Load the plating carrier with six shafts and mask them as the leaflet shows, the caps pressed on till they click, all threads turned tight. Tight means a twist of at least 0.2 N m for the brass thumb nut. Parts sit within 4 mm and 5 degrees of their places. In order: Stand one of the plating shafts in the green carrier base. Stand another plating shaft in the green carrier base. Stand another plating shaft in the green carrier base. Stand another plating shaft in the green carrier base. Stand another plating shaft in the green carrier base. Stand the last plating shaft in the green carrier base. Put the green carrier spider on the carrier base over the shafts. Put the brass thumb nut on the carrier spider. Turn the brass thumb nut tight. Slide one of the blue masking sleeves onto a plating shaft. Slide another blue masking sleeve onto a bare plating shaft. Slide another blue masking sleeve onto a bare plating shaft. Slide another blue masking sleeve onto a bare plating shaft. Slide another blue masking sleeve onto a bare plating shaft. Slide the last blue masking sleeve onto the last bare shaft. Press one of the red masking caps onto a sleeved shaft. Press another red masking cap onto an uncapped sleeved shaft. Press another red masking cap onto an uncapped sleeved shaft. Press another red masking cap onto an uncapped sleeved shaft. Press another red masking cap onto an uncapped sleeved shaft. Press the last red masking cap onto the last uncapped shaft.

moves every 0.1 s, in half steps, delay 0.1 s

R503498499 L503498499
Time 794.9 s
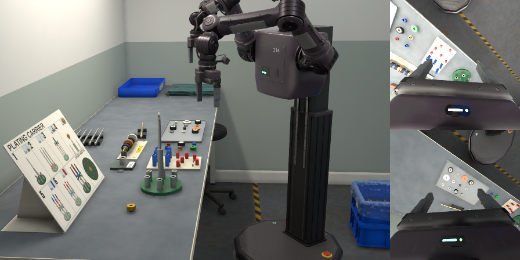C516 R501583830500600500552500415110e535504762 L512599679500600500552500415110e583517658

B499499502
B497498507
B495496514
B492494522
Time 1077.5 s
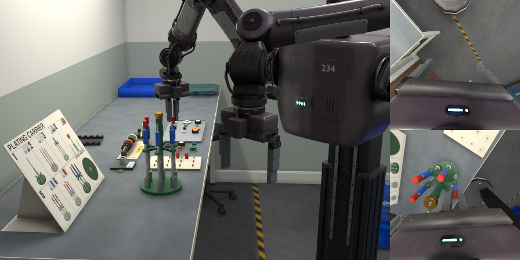C516 R481604637499600500588501548013e509493580 L528588471500600500570500429110e602506468

R502526501
R502526501499500497500
hold
R503520499
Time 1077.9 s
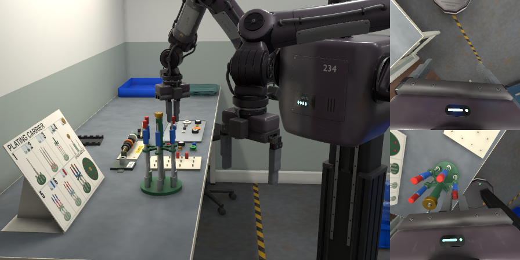C516 R481605637499600501588500548014e508493580 L528588471500600500570500429110e602506468

hold
hold
R504514500
R504508500
R502504501
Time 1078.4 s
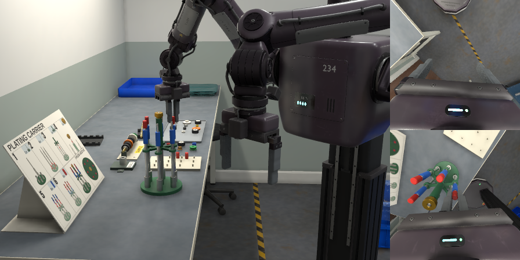C516 R481605637500600501588500548013e509493580 L528588471500600500570500429110e602506468

R503500499498500499510
R504498500500500500508
hold
hold
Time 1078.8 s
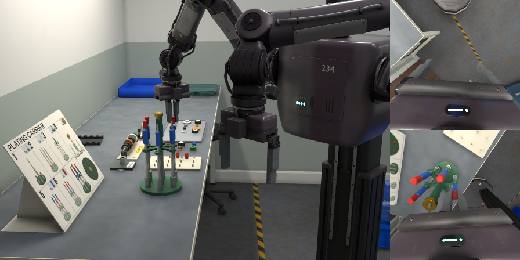C516 R481605637500600501588500548013e509493579 L527588471500600500570500429110e602506468

hold
hold
hold
hold
R503488499
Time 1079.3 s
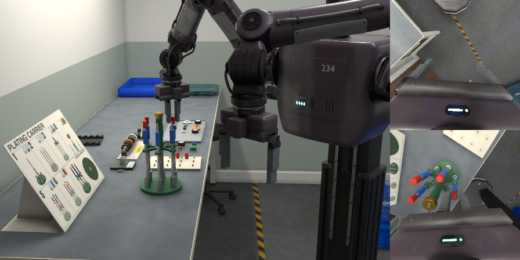C516 R481605637500600500588500548021e509493580 L528588471500600500570500429110e602506468

R502476501
R502464514500502500500
R504456531500506500500
R504460554500510500500
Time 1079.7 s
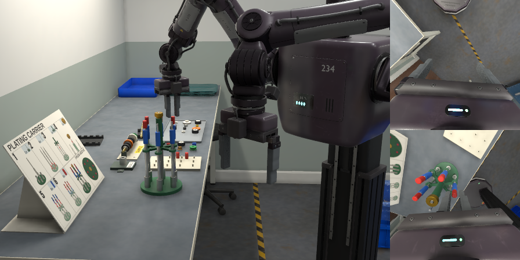C516 R481598641500600500589500546021e512491580 L528588471500600500570500429110e602506468

R504474572500512500500
R503498585500514500500
R503522589499518502500
R502548584500518500500
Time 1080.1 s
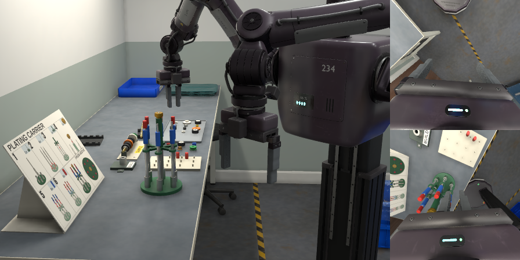C516 R481597658500600500593500536021e506491595 L528588471500600500570500429110e602506468

R504568576500518500500
R503578573502518501500e464538587
R504580572502518501500
R504580572502518501500
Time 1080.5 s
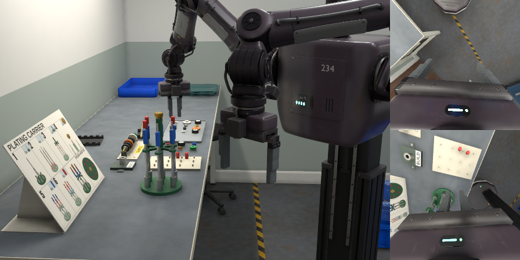C516 R481614675500600500597500523021e498500614 L527588471500600500570500429110e602506468

R504582572502518501500
R502582571501518503500
R503580569501518503500
R503576564502516501500e488576563
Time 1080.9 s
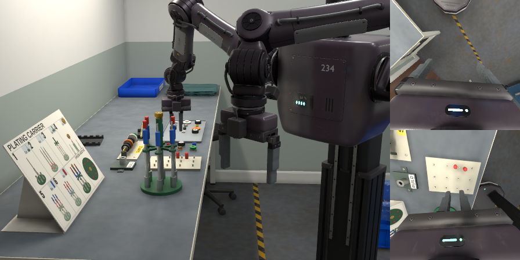C516 R481632691500600500600500509021e495513633 L528588471500600500570500429110e602506468

R503570555502514501500e490574551
R503556538502510501500
R502544521502506501500
R502528510
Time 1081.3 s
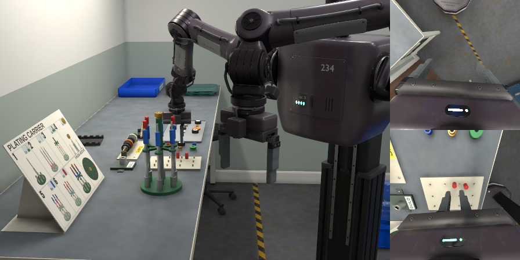C516 R481646700500600500600500501021e494526642 L527588471500600500570500429110e602506468

R503514504
R502504501500500500500
hold
R503498499
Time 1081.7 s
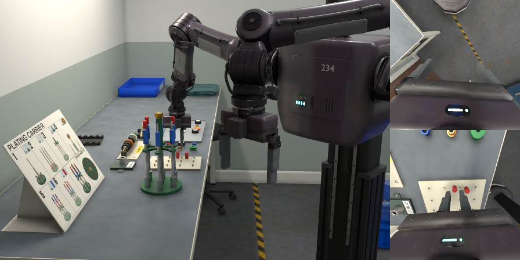C516 R481648700500600500600500501021e494528643 L528588471500600500570500429110e602506468

hold
hold
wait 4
R503504499
R501510498
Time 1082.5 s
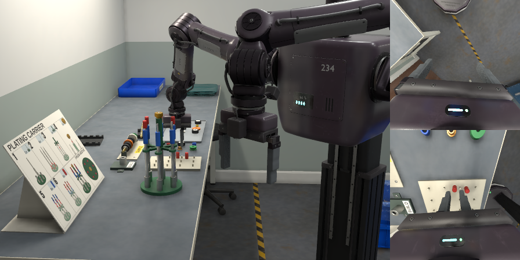C516 R481648700500600500600500501021e494528643 L528588471500600500570500429110e602506468

R501520498
R501526498
R503530499
R501530498
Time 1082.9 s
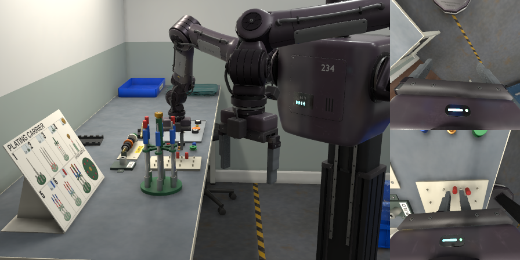C516 R481653700500600500600500501021e494531645 L528588471500600500570500429110e602506468

R503522499
R503512499
R503506499
hold
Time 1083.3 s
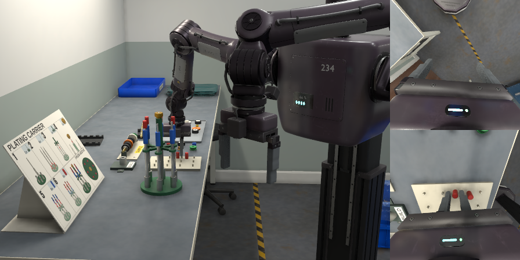C516 R481658700500600500600500501021e495534647 L528588471500600500570500429110e602506468

hold
R502498501500502500479
hold
hold
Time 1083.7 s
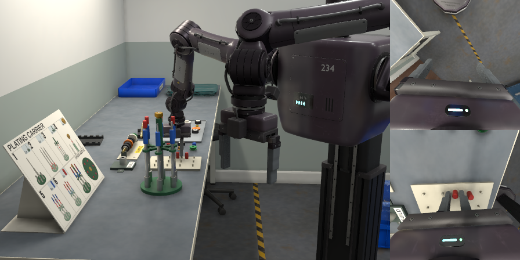C516 R481658700500600500600500500020e495534647 L528588471500600500570500429110e602506468

hold
R503498499
hold
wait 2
R503488499
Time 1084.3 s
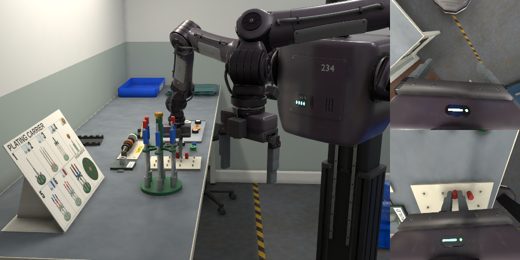C516 R481658700500600500600500500013e495534647 L528588471500600500570500429110e602506468

R504476497500498500500
R501458489500496500500
R498442477499492502500
R499428459500486500500
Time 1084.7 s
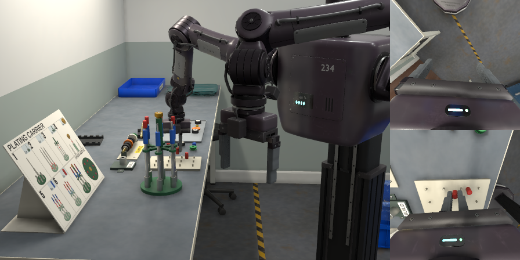C516 R480650697500600500600500504013e494527642 L528588471500600500570500429110e602506468

R497418445500482500500
R494414434500480500500
R494416429498478499500
R495416427498476499500
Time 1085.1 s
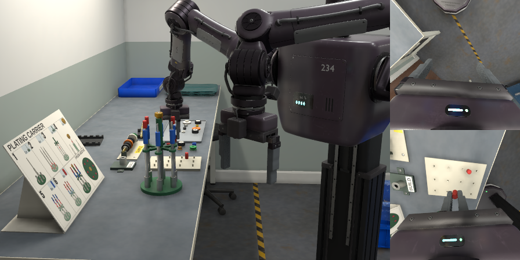C516 R479631683500600501598500519013e493512626 L528588471500600500570500429110e602506468

R495416427498476499500
R494416429498476499500
R494414429498476499500
R495414427500478500500
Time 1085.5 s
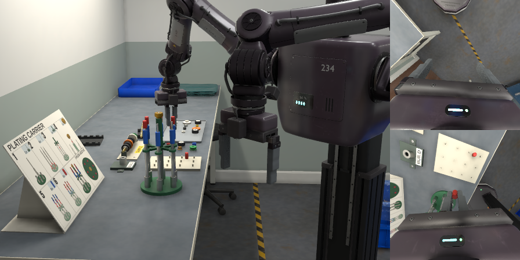C516 R477613667500600500593500537013e497500607 L528588471500600500570500429110e602506468

R495414427500476500500e546456420
R494416429498476499500
R494418429498478499500
R492428424500478500500
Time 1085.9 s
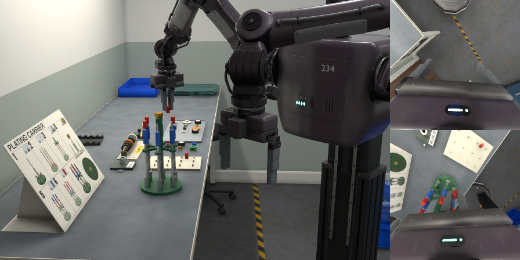C516 R475594651500600500585500552013e508491589 L528588471500600500570500429110e602506468

R492442419500476500500
R491466412498476499500
R491490408498476499500
R490512410500478500500
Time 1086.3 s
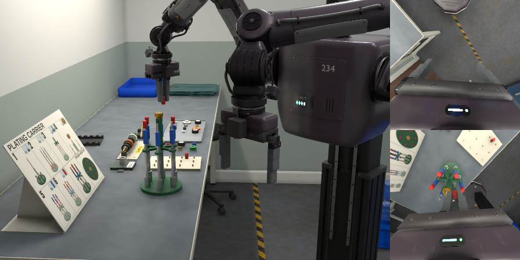C516 R472587632500600501574499567013e518489574 L528588471500600500570500429110e602506468

R491526417499482502500
R494530438497486501500
R498526461497492501500
R500520482500496500500
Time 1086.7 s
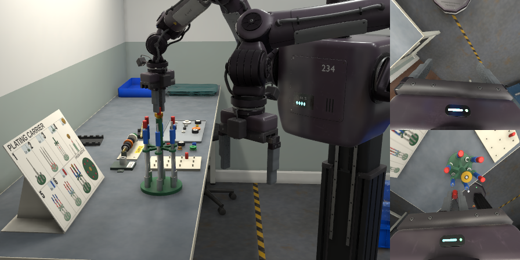C516 R470593618500600500566500575013e520492567 L528588471500600500570500429110e602506468

R502514496
Re498498504
hold
hold
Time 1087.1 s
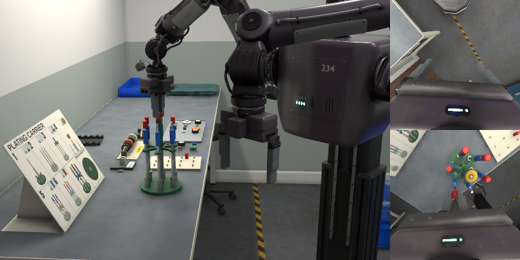C516 R470595617500600500566500575013e519492567 L528588471500600500570500429110e602506468

hold
R503498499
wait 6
R501502503
R500506504
